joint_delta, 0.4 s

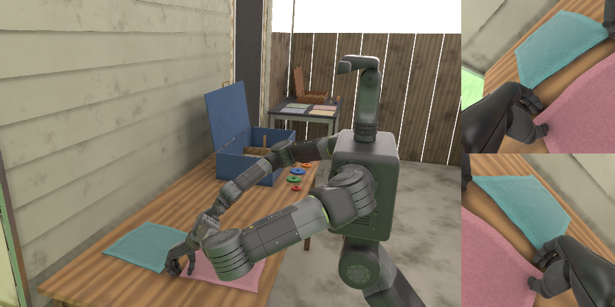R joints 72 26 -99 85 39 -55 69, 544 -75 796, -4 -1 -100, 99 16 -4, 27, tips 15 26 124, 21 68 125, 4 68 125, -13 69 122, -28 71 109. L joints 67 37 -92 92 35 -57 70, 530 148 796, -3 0 -100, -100 5 3, 28, tips 15 -26 125, 21 -68 125, 4 -69 125, -13 -69 121, -28 -71 110. Torso joints 319. Base. Camera 15 1083 1572, 33 -89 -31, -94 -35 1

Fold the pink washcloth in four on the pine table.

R499501500500498501501498t500503500i500500500m500499500r500495500l500495500 L498501500500497501502497t501495499i500501500m500501500r500504500l500504500 B500500500
